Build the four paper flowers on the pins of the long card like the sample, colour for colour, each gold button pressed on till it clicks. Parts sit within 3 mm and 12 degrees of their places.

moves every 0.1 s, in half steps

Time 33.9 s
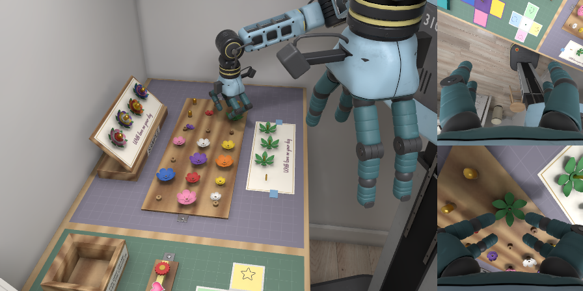C538 R503671505500600499560499420037t519474611i519527612m481527611r481473611e576597519 L534568335500600500479500598112t519566631i519434631m481434631r481566631e586534282

hold
hold
R501516497
R500530496
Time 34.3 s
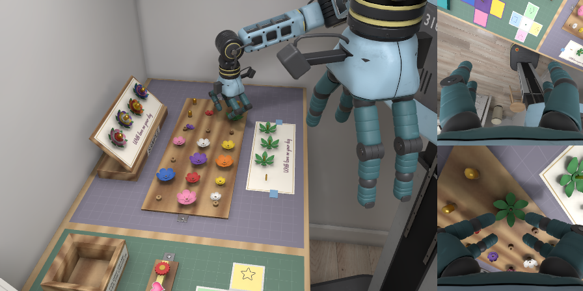C538 R503672505500600500560500420037t519474611i519527612m481527611r481473611e576597519 L534568335500600500479500598112t519566631i519434631m481434631r481566631e586534282

R500536496502498499500
R501530497
R502520499
Rt500504499i500497498m500497498r500504498
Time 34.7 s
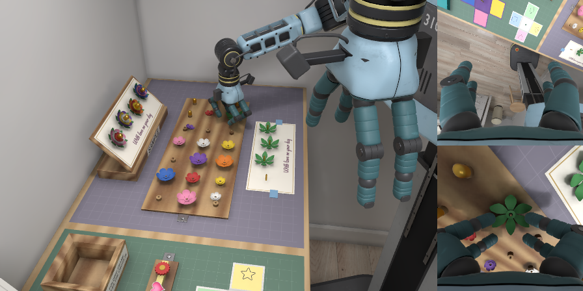C538 R503677505501600501561500421037t519474611i519527612m481527611r481473611e574598518 L534568335500600500479500598112t519566631i519434631m481434631r481566631e586534283

R504506498t500510499i500491498m500491498r500510498
R502504499t500510499i500490498m500491498
R502504499t500506499i500491499m500491499
Rt500504499r500505499
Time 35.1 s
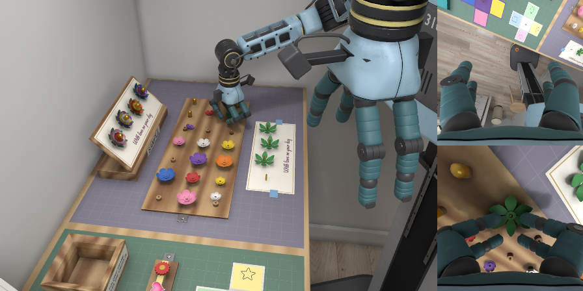C538 R503677505501600501561500421024t519481610i519521610m481518610r481482610e574599517 L534568335500600500479500598112t519566631i519434631m481434631r481566631e586534282

R502498499t500503498i500497498m500499498r500502498
R502492499t500505497i500494496m500497497r500504497
R502478499
R503466497i500493496e510494502
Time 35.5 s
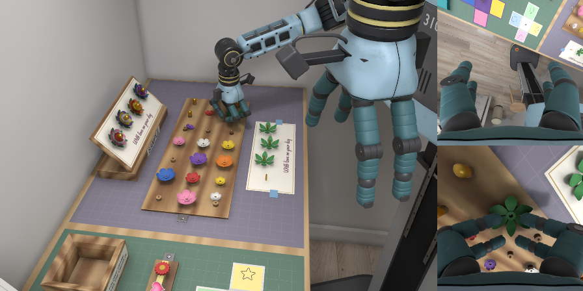C538 R503676504501600501561500421023t519482609i519521610m481514607r481486607e575598518 L533568335500600500479500598112t519566631i519434631m481434631r481566631e585534283

R507464480501504502500
R513470458500508500500
R519480422500512500500
R526488393500516500500
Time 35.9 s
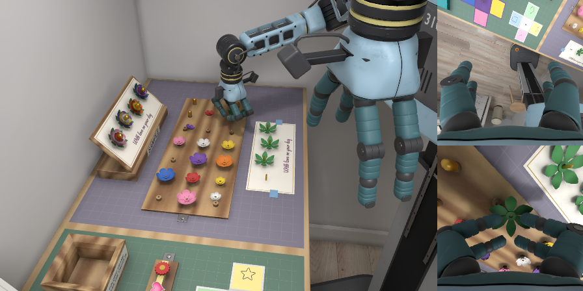C538 R505671497500600501558501418023t519482609i519521610m481514607r481486607e576598517 L534568335500600500479500598112t519566631i519434631m481434631r481566631e586534282

R530494372498518501500
R534496364498520501500
R535498361498520501500
R535498361498520501500
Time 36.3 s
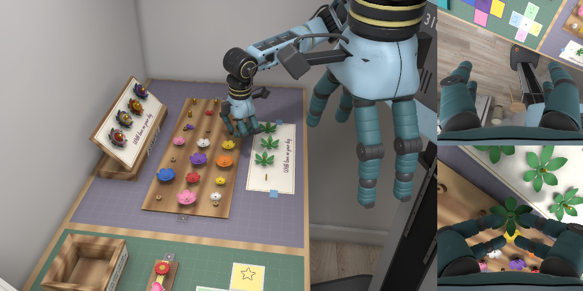C538 R509671478500600501549501413023t519482609i519521610m481514607r481487607e576604513 L534568335500600500479500598112t519566631i519434631m481434631r481566631e586534283

R535500361498520501500
R534502364497518499500e478556444
R529508384497516499500e472542455
R522512413497512499500e476530464
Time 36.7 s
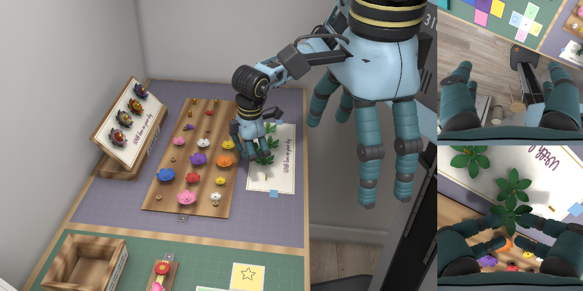C538 R515672454500600501539501408023t519482609i519521610m481514607r481487607e573613505 L534568335500600500479500598112t519566631i519434631m481434631r481566631e586534283

R513510449
R508506477
hold
hold
R503500501500500500500
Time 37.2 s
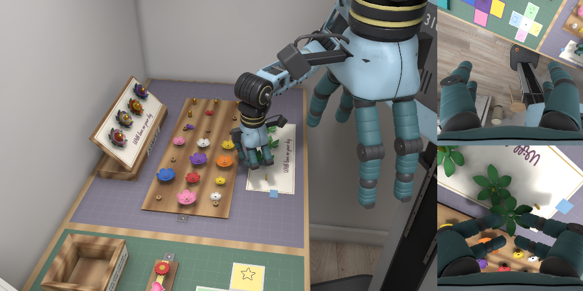C538 R516673449501600500537500407023t519482609i519521610m481514607r481487607e571615502 L534568335500600500479500598112t519566631i519434631m481434631r481566631e586534282

hold
hold
R508500488e490498502
R513502475e484498503
R517502464e482502499
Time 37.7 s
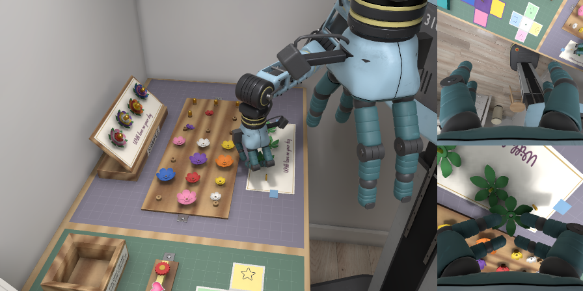C538 R517673448501600501537500407023t519482609i519521610m481514607r481487607e570615502 L534568335500600500479500598112t519566631i519434631m481434631r481566631e586534282

R519502462501502502500e481502497
R520502461e481502495
R521502463e484504494
R517504473498500501500
